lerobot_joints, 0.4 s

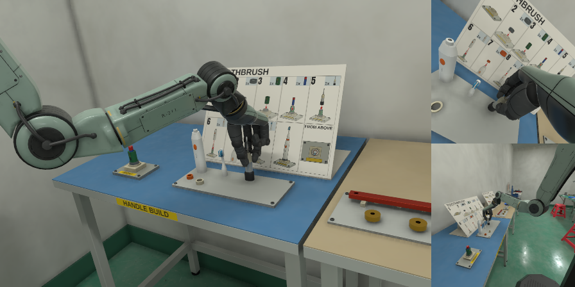R joints 17 13 89 20 -70 -33, 642 -89 73, 0 0 -100, 97 25 0, 10, tips 20 42 148, 31 72 150, 8 70 150, -13 48 78. Torso joints 745. Camera 48 -705 445, 59 73 -35, 74 -66 -13
{"j1.pos": 17.3, "j2.pos": 12.8, "j3.pos": 88.7, "j4.pos": 20.0, "j5.pos": -70.0, "j6.pos": -33.5, "grip.pos": 8, "thumb_x.pos": 19.7, "thumb_y.pos": 41.9, "thumb_z.pos": 148.5, "index_x.pos": 30.5, "index_y.pos": 71.6, "index_z.pos": 149.9, "middle_x.pos": 8.4, "middle_y.pos": 69.8, "middle_z.pos": 149.7, "ring_x.pos": -13.4, "ring_y.pos": 48.4, "ring_z.pos": 78.1, "t1.pos": 744.7}

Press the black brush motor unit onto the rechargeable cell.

{"j1.pos": 16.6, "j2.pos": 13.2, "j3.pos": 96.4, "j4.pos": 18.8, "j5.pos": -77.4, "j6.pos": -30.0, "grip.pos": 0, "thumb_x.pos": 21.8, "thumb_y.pos": 64.5, "thumb_z.pos": 140.4, "index_x.pos": 28.9, "index_y.pos": 61.8, "index_z.pos": 146.5, "middle_x.pos": 7.5, "middle_y.pos": 57.9, "middle_z.pos": 144.7, "ring_x.pos": -13.4, "ring_y.pos": 48.4, "ring_z.pos": 72.8, "t1.pos": 744.7}
